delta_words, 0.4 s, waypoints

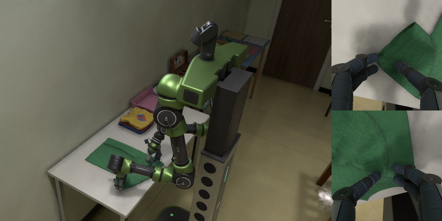R 22 1295 1375, 1 100 0, 68 0 73, 20, tips 0 -19 146, 12 18 146, -12 18 146. L -145 1300 1184, 0 100 0, 31 0 95, 28, tips 0 23 145, 12 -22 147, -12 -22 146. Base. Camera 1328, 4 55 83, 100 -8 0

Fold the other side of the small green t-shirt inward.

R left 3 down 4 close 1t500500500i500500500m500500500 L left 2 down 10 near 1 tipaway 0 close 1t500499500i500500500m500500500 B500500500
